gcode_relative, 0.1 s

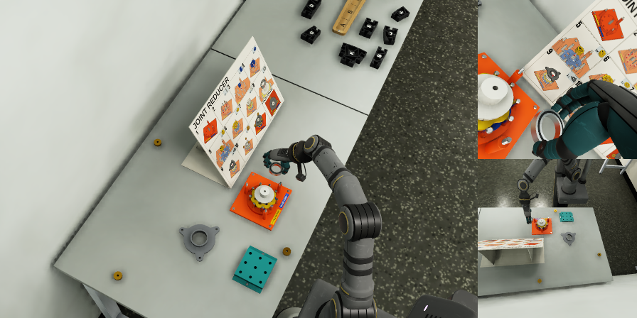R 436 -348 102, 0 0 -100, 100 0 0, 42, tips 13 11 105, 18 66 105, 4 66 105. Base. Camera 211 489 1598, 20 -47 -86, -89 -46 4

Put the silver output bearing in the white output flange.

G91 G1 X0.0 Y0.4 Z0.2 A0.0 B0.0 C0.0 S27.1
M100 (base) 0.0 21.4 0.0
